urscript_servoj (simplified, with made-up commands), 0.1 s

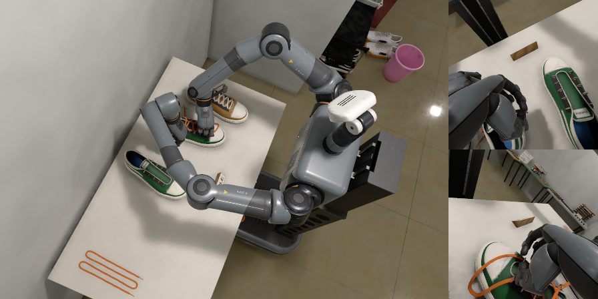R joints 120 29 -141 89 -161 -49 -119, 474 -46 93, -2 1 -100, -48 88 2, 3, tips 18 32 107, 25 61 109, 6 43 75, -13 40 67. L joints 82 36 -78 61 -86 96 53, 591 91 147, 42 23 -88, 89 9 45, 0, tips 16 -40 108, 24 -49 109, 6 -45 64, -14 -43 56. Torso joints 657. Base. Camera 324 526 1452, 3 -35 -93, -92 -38 11
right: servoj([2.0894, 0.5138, -2.4549, 1.5553, -2.8137, -0.8492, -2.0831])
right: rq_move(246)
right: set_thumb([0.018, 0.032, 0.107])
right: set_index([0.025, 0.061, 0.109])
right: set_middle([0.006, 0.043, 0.075])
right: set_ring([-0.013, 0.040, 0.067])
left: servoj([1.4288, 0.6197, -1.3693, 1.0704, -1.5038, 1.6725, 0.9262])
left: rq_move(255)
left: set_thumb([0.016, -0.040, 0.108])
left: set_index([0.024, -0.049, 0.109])
left: set_middle([0.006, -0.045, 0.064])
left: set_ring([-0.014, -0.043, 0.056])
set_torso([0.657])
set_base([0.000, 0.000, 0.0000])

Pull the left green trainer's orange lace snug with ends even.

right: servoj([2.1094, 0.5355, -2.4574, 1.5747, -2.8040, -0.8490, -2.0777])
right: set_thumb([0.018, 0.033, 0.107])
right: set_middle([0.006, 0.043, 0.074])
left: servoj([1.4288, 0.6204, -1.3690, 1.0730, -1.5037, 1.6725, 0.9279])
left: set_thumb([0.018, -0.044, 0.106])
left: set_index([0.024, -0.044, 0.106])
left: set_ring([-0.013, -0.043, 0.056])
set_base([0.000, 0.000, -0.0003])
